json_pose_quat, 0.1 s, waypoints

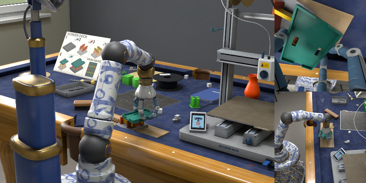R 482 203 84, -1 -1 -100, -11 -99 1, 69, tips 0 -77 143, 12 21 143, -17 21 143. Base. Camera -801 -1188 794, 63 71 -30, 75 -66 1
{"arm": {"position": [0.482, 0.203, 0.084], "rotation": [0.004, 0.998, -0.057, -0.004], "gripper": 0.069, "thumb": [0.000, -0.077, 0.143], "index": [0.012, 0.021, 0.143], "middle": [-0.017, 0.021, 0.143]}, "base": [0.000, 0.000, 0.000]}

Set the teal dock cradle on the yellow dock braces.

{"arm": {"position": [0.486, 0.224, 0.083], "rotation": [0.002, 0.998, -0.055, -0.005], "gripper": 0.054, "thumb": [0.000, -0.026, 0.142], "index": [0.010, -0.013, 0.132], "middle": [-0.013, -0.012, 0.133]}, "base": [0.001, -0.001, 0.001]}
